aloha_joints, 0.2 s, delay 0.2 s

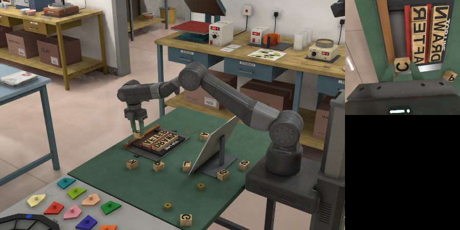R joints -12 74 29 1 83 102, 775 90 78, -11 0 -99, -99 0 11, 41. Torso joints 533. Base. Camera -433 1418 1024, 54 -72 -43, -81 -59 -2
[-0.208, 1.286, 0.509, 0.025, 1.448, 1.778, 0.37, 0.533, 0.000, 0.000, 0.000]

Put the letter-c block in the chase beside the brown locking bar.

[-0.211, 1.299, 0.513, 0.025, 1.431, 1.779, 0.27, 0.533, 0.000, 0.000, 0.000]
